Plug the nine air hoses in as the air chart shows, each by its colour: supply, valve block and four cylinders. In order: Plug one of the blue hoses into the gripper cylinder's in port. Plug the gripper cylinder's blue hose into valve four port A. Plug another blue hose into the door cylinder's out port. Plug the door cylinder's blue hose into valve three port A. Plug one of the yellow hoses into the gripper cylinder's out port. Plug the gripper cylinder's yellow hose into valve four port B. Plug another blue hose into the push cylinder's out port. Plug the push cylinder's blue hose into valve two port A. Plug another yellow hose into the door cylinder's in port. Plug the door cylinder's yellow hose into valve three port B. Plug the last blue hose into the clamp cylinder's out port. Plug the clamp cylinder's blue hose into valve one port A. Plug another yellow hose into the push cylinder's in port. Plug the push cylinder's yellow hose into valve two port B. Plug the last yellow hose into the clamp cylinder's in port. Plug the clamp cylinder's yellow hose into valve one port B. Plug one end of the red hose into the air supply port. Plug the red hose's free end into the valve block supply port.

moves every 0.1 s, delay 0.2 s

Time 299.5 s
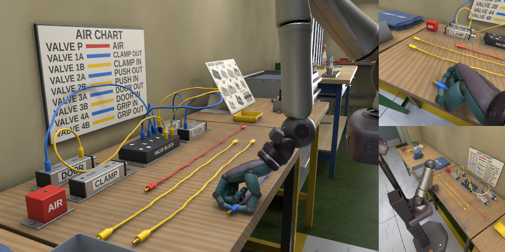C514 R525593419480587456409500542003t519533605i519558607m507544572r490540564l479539558e562464454

Rm500500497r500500497l500500498
Rm500500497r500500497l500500498
R501499501m500500497l500500498
R501488501m500500497r500501497l500501498
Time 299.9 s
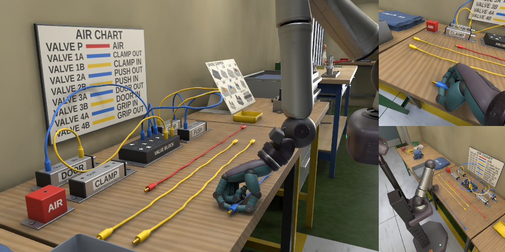C514 R525592419479587456409500542002t518534605i518558607m507544568r490540560l479539555e562464454

R498476502501500500500
R489466503504498501500t501510495i502488493m500500497r500501498l500501498
R479464505509495502500t501506498i502492496r500501498l500501498
R470470506514492503500t501505498m500501498
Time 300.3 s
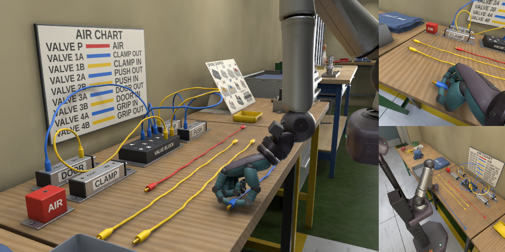C514 R523586419479588457409499542002t518534605i518558608m507544565r490541558l478541553e567458454

R465477507517490504500r499501499l500501499
R464483507519488505500i501492496r499502499
R463486507520488505500t501507496
R463487507520488505500
